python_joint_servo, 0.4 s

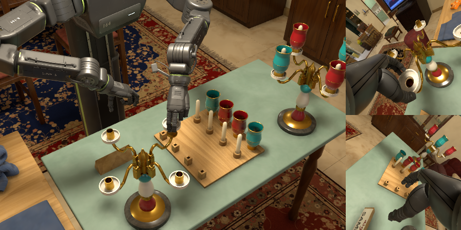R joints 102 78 -123 132 92 -38 -24, 364 -204 251, 0 0 -100, 34 94 0, 68, tips 13 -1 105, 20 79 106, 5 80 105, -9 34 56, -18 33 50. L joints 81 -6 -81 57 69 -55 17, 587 -186 309, -1 -4 -100, -66 75 -3, 49, tips 13 -9 104, 20 -71 106, 5 -69 105, -9 -35 47, -18 -35 43. Torso joints 818. Base. Camera 1187 -771 1090, -53 52 -67, 70 71 -1
right.servo_j([1.782, 1.369, -2.145, 2.302, 1.612, -0.662, -0.427])
right.gripper.move(0.068)
right.move_thumb(0.013, -0.001, 0.105)
right.move_index(0.020, 0.079, 0.106)
right.move_middle(0.005, 0.080, 0.105)
right.move_ring(-0.009, 0.034, 0.056)
right.move_little(-0.018, 0.033, 0.050)
left.servo_j([1.412, -0.109, -1.418, 0.991, 1.201, -0.964, 0.289])
left.gripper.move(0.049)
left.move_thumb(0.013, -0.009, 0.104)
left.move_index(0.020, -0.071, 0.106)
left.move_middle(0.005, -0.069, 0.105)
left.move_ring(-0.009, -0.035, 0.047)
left.move_little(-0.018, -0.035, 0.043)
torso.move(0.818)
base.move(0.000, 0.000, 0.000)

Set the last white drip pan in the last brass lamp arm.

right.servo_j([1.784, 1.371, -2.144, 2.303, 1.614, -0.665, -0.427])
right.move_index(0.020, 0.080, 0.106)
right.move_ring(-0.009, 0.033, 0.055)
left.servo_j([1.417, -0.104, -1.468, 0.980, 1.245, -0.918, 0.288])
left.gripper.move(0.034)
left.move_thumb(0.014, -0.022, 0.103)
left.move_index(0.019, -0.064, 0.106)
left.move_middle(0.005, -0.063, 0.104)
torso.move(0.817)
